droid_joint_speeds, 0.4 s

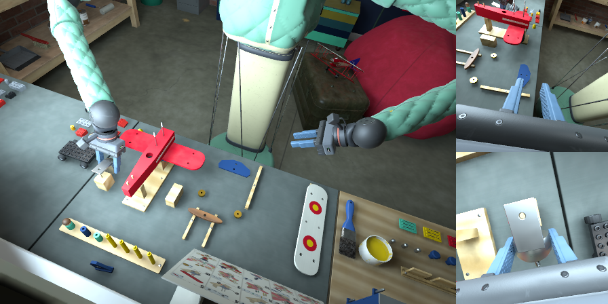R joints 53 58 -85 107 46 -59 -120, 711 -334 65, 33 1 -94, -1 -100 -1, 56. L joints 53 82 -87 129 -54 35 -81, 470 257 243, 0 -83 -55, -100 0 0, 30. Torso joints 840. Base. Camera 1080 188 854, -60 -15 -78, -35 93 9

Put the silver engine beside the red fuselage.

[0.10, 0.21, 0.04, 0.47, 0.17, -0.31, 0.08, 0.58, 0.43, -0.50, -0.21, -0.22, -0.89, 0.16, 1.07, 0.73, -0.001, 0.000, 0.000, 0.002]
